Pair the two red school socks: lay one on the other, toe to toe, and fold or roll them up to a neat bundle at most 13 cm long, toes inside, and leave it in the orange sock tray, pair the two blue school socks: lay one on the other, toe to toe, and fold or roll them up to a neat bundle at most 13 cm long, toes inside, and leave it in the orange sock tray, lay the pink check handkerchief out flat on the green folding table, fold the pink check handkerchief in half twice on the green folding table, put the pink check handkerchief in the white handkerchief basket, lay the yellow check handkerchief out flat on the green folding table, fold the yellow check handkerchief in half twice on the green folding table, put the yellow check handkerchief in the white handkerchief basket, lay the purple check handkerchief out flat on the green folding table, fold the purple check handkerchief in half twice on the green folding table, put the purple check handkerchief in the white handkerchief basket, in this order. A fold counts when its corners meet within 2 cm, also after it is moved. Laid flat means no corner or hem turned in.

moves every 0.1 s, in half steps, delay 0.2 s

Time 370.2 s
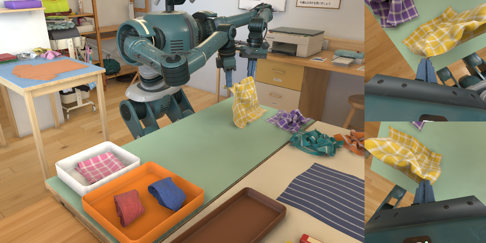C525 R549600549512599507503506400003e497568491 L578600581494599487401492489002e605543660

R484458457 L486458459
R485458453 L485458453
R484460449e457470481 L486462451
R487462447e453462480 L488464450
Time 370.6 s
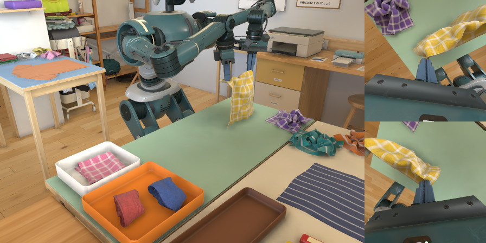C525 R546591540512599507504507400003e490560486 L575591572494599487401492489002e605536651

R487464447e458466485 L488466450
R489470448 L490470448
R489476446 L492474449
R491476444 L493476447
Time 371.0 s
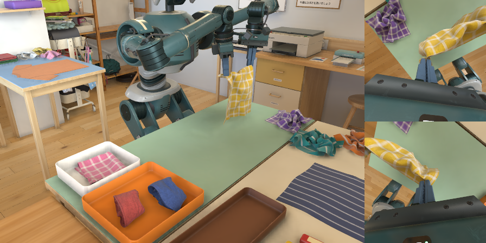C525 R543583530512599507504507400003e481553482 L573584563494599487401492489002e604530639

R493478445e465474493 L495480445
R497482446e467476494 L498484444
R499484446e476486496 L501484447
R501488449e481500495 L503486449
